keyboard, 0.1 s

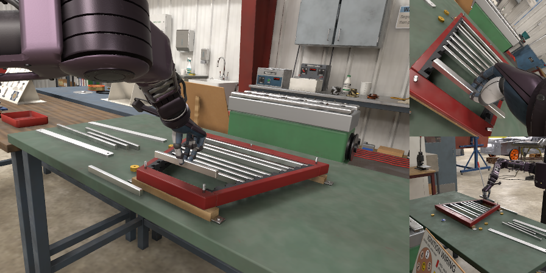R -32 239 646, 1 100 0, 60 -1 80, 7, tips 13 28 104, 20 48 106, 5 47 105, -9 36 47, -18 35 43. Base. Camera 335, 2 27 96, 100 -7 0

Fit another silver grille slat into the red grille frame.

> f2 s1 x7
